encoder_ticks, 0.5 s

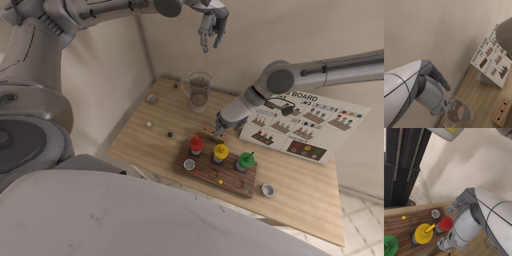R joints 95 45 -97 125 122 -40 -56, 416 1 255, 0 1 -100, -68 74 1, 43, tips 12 10 134, 16 92 136, 7 47 80, -11 44 71. L joints 71 63 -48 130 71 -80 52, 585 134 453, 0 0 -100, -86 50 0, 12, tips 15 -31 134, 17 -71 135, 7 -47 80, -11 -44 71. Torso joints 923. Base. Head 21 58. Camera 122 23 726, 49 19 -85, 35 -94 0
3128,2558,949,3465,3431,1597,1409,43,12,10,134,16,92,136,7,47,80,-11,44,71,2852,2763,1502,3532,2856,1142,2638,12,15,-31,134,17,-71,135,7,-47,80,-11,-44,71,923,0,0,2048,2283,2711

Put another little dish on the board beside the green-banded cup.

3054,2730,934,3499,3451,1515,1244,43,12,10,134,16,92,136,7,47,80,-11,44,71,2854,2764,1503,3532,2859,1141,2638,12,15,-30,134,17,-71,135,7,-47,80,-11,-43,71,921,0,0,2048,2282,2710
